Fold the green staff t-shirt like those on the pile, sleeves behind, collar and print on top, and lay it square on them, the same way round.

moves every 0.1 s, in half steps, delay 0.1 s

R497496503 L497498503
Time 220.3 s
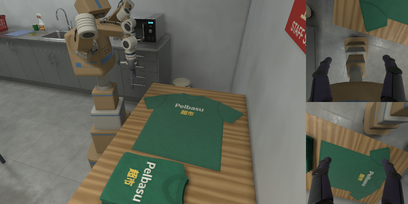C534 R465632506500600500503500600126t500426646i500574647e420544481 L458625594500600500497500400126t500575646i500426647e447544648

B502497497
B506488490
B511475479
R501502494 B516462469
B521452461
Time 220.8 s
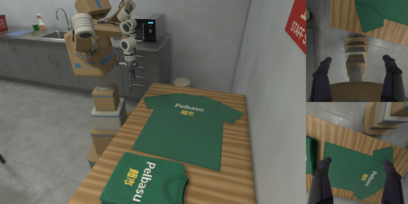C534 R464632498500600499507501600126t500426646i500574647e418544475 L460625586500600500493500400126t500575646i500426647e450544641

L498498492 B524445455
B525442451
B525441451
B524443453
B522448457
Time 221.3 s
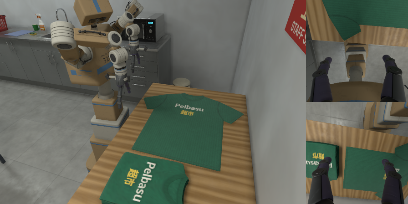C534 R456633455500600500523500597126t500426646i500574647e408544442 L467625542500600500477500403126t500575646i500426647e466544601

B519455462
B514467473
B510478482
hold
hold
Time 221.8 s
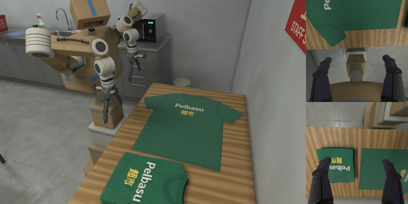C534 R447632430500600500533500594126t500426646i500574647e397544421 L467625516500600500467500406126t500575646i500426647e474543572

hold
hold
hold
hold
hold
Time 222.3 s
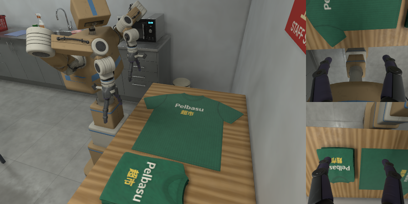C534 R447632430500600500533500594126t500426646i500574647e396544420 L467625516500600500467500406126t500575646i500426647e474544570

hold
hold
hold
hold
hold
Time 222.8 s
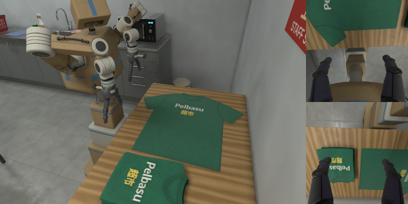C534 R447632431500600500533500594126t500426646i500574647e396544420 L467625516500600500467500406126t500575646i500426647e474544571

R498494500501500498500
R499490496503500495500
R498486492504500493500
R497482488508498490500e467506491
R499478486511498485500e457508490
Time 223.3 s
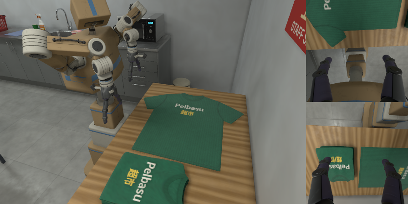C534 R447631429503600503533496594126t500426646i500574647e393545419 L467625516500600500467500406126t500575646i500426647e474544571

R499476486512496481500e448514487
R499474486513494478500e443522482
R501472487516492474500e440532481
R506472488518490469500e438542481
R509472494519486465500e438552481
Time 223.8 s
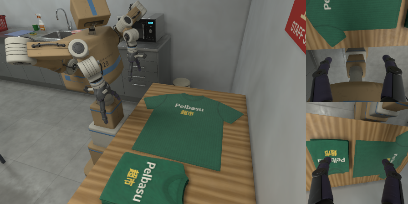C534 R448625425522596517525478594126t500426646i500574647e379550415 L467625516500600500467500406126t500575646i500426647e474543571

R513472501520482461500e442564481
R518474506521478456500e450576479
R525478511520476454500e466584479
R530488516520474454500e480596478
R536504521519476459500e499598480
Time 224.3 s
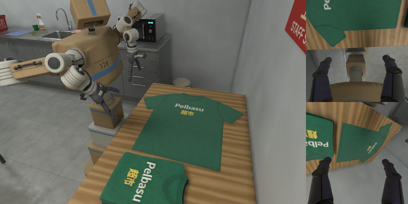C534 R454618426550576540495456590126t500426646i500574647e364568410 L467625516500600500467500406126t500575646i500426647e474544571

R541528525519478467500e520598481
R545550535517480478500e539594483
R545570545513480487500e557588487
R548576559506476492500e574574491
R545582572501472498500e582560498
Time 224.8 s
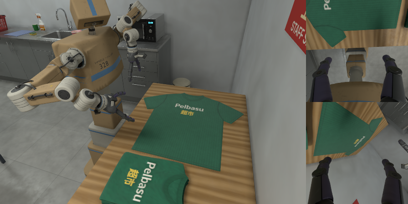C534 R466630434555556562467447578126t500426646i500574647e371592405 L467625516500600500467500406126t500575646i500426647e474544571

R544576582496468499500e591544502
R539572588490464500500e600528506
R533566581482462500500e599512512
R525560574476460502500e604492515
R518556561469460501500e601482520
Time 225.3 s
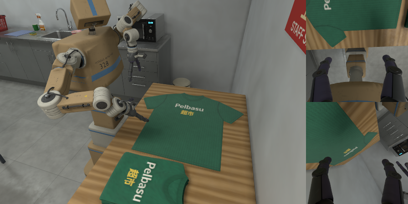C534 R476649455534561572442453567126t500426646i500574647e395603406 L467625516500600500467500406126t500575646i500426647e474544571

R513552546463458500500e598466525
R508546525461460501500e589458529
R507538504457462502500e584450534
R507530486455464500500e574446536
R507520468454468498500e561442533
